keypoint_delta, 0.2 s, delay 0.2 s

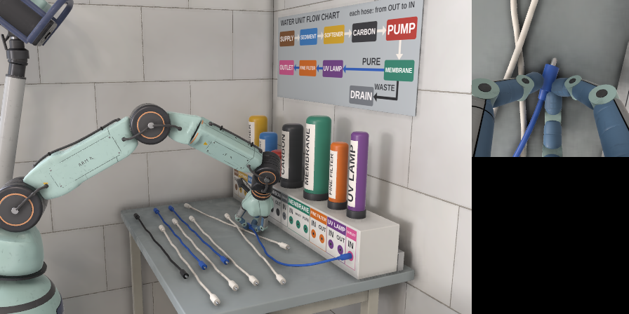R 48 511 1436, -16 85 51, 98 6 20, 6, tips 0 -16 144, 5 6 144, -5 7 141. Base. Camera 523, 0 20 98, 100 0 0

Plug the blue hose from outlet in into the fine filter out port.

R500449478496498507541503498t500527484i472480472m523483479 B500500500
